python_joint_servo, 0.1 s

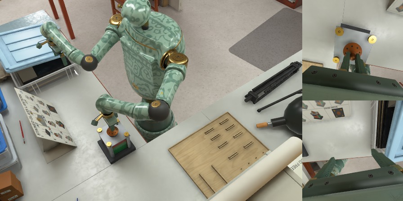R joints 80 -23 63 109 33 152 35, 408 -398 1122, 0 0 -100, 0 -100 0, 110. L joints 99 35 -108 107 -117 89 37, 437 149 1000, 0 1 -100, -13 -99 -1, 16. Torso joints 395. Base. Camera 755 878 2142, -41 -49 -77, -75 66 -2
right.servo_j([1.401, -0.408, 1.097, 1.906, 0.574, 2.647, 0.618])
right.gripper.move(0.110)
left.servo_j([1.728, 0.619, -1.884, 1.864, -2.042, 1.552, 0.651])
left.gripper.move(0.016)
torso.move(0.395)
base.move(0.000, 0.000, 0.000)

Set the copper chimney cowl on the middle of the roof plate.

left.servo_j([1.716, 0.617, -1.887, 1.859, -2.050, 1.542, 0.656])
left.gripper.move(0.000)
